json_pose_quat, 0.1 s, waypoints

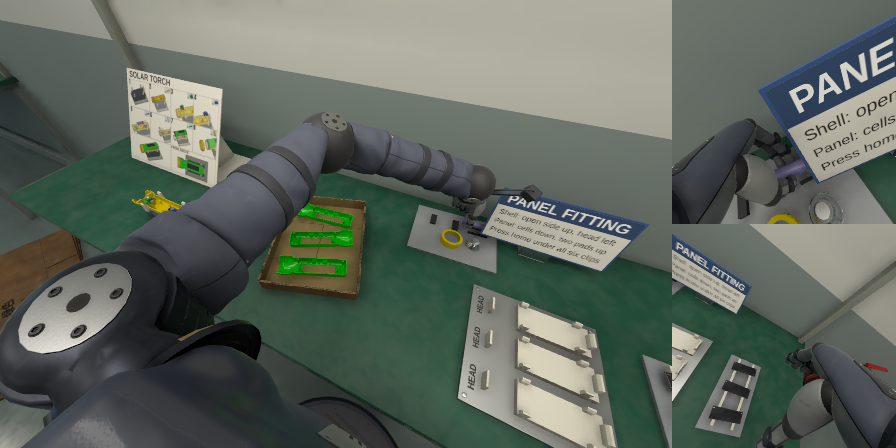R 427 -442 295, 0 0 -100, 100 0 0, 96, tips 15 -12 123, 21 106 124, 4 106 125, -13 107 122, -28 104 102. L 708 35 39, 5 -20 -98, -97 -23 0, 13, tips 14 -32 124, 24 -59 126, 6 -61 125, -9 -41 58, -21 -40 52. Base. Head 37 48. Camera 114 47 546, 53 40 -74, 60 -80 0
{"right": {"position": [0.427, -0.442, 0.295], "rotation": [0.001, -0.707, -0.707, 0.000], "gripper": 0.096, "thumb": [0.015, -0.012, 0.123], "index": [0.021, 0.106, 0.124], "middle": [0.004, 0.106, 0.125], "ring": [-0.013, 0.107, 0.122], "little": [-0.028, 0.104, 0.102]}, "left": {"position": [0.708, 0.035, 0.039], "rotation": [0.064, 0.781, -0.616, 0.083], "gripper": 0.013, "thumb": [0.014, -0.032, 0.124], "index": [0.024, -0.059, 0.126], "middle": [0.006, -0.061, 0.125], "ring": [-0.009, -0.041, 0.058], "little": [-0.021, -0.040, 0.052]}, "base": [0.000, 0.000, 0.000], "head": [0.644, 0.839]}

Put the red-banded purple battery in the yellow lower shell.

{"right": {"position": [0.426, -0.442, 0.296]}, "left": {"position": [0.695, 0.073, 0.078], "gripper": 0.000, "thumb": [0.016, -0.044, 0.121], "index": [0.022, -0.051, 0.123], "middle": [0.006, -0.057, 0.123], "ring": [-0.010, -0.041, 0.057]}, "base": [0.000, 0.000, -0.001], "head": [0.632, 0.841]}
